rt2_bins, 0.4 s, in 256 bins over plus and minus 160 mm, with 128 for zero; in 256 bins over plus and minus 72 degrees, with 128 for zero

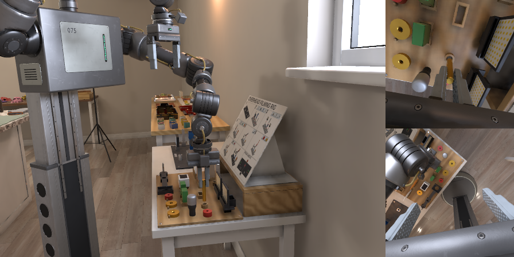R 456 28 508, 0 0 -100, 0 -100 0, 110. L 530 111 91, 0 0 -100, 77 64 0, 12. Base. Camera 1091 -810 512, -53 82 -20, 84 54 -4

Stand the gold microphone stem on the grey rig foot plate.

0 128 128 128 128 128 128 0 99 153 145 128 128 128 255 128 128 128
